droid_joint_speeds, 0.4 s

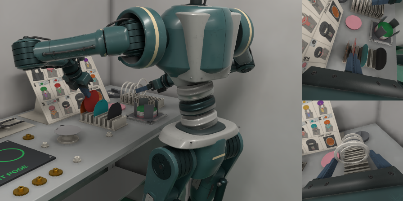R joints 34 57 -66 107 -9 -28 -106, 541 -208 87, 85 32 -42, 35 -94 0, 98. L joints 72 57 -89 105 -87 45 -28, 476 149 125, 21 -56 -80, -94 -35 0, 0. Torso joints 486. Base. Camera -782 848 533, 74 -61 -29, -63 -77 4

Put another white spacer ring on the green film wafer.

[0.72, 0.07, -0.47, 0.31, 1.28, -0.63, -0.67, 0.15, 0.24, 0.03, 0.11, 0.05, 0.46, 0.38, 0.08, 1.00, 0.004, 0.000, 0.000, 0.000]
